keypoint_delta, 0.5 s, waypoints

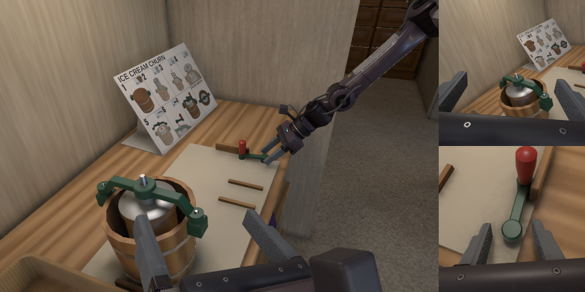R 139 582 798, -71 71 -2, -3 0 100, 50. L -21 233 201, -43 7 90, 85 36 38, 110. Camera 615, -1 56 83, 100 2 0

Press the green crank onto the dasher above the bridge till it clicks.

R496503499499500541501500461 L501500499500500500500500500
